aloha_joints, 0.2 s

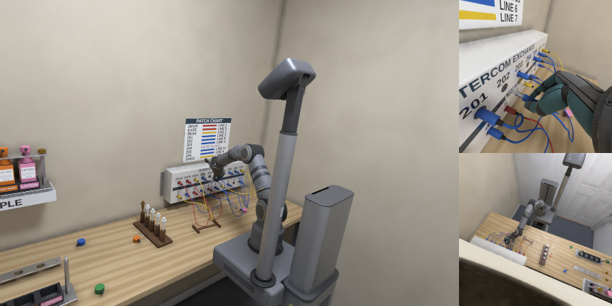R joints 18 41 9 82 112 -39 -43, 633 -205 188, 53 -1 -85, -1 -100 0, 3, tips 14 28 104, 13 50 105, 6 38 53. Torso joints 579. Base. Camera -483 806 777, 69 -68 -26, -68 -73 11
[0.323, 0.709, 0.164, 1.433, 1.960, -0.685, -0.752, 0.04, 0.014, 0.028, 0.104, 0.013, 0.050, 0.105, 0.006, 0.038, 0.053, 0.579, 0.000, 0.000, 0.000]

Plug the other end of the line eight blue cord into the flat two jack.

[0.342, 0.786, 0.221, 1.274, 2.052, -0.795, -0.942, 0.00, 0.015, 0.034, 0.102, 0.014, 0.045, 0.103, 0.006, 0.038, 0.053, 0.579, 0.000, 0.000, 0.000]
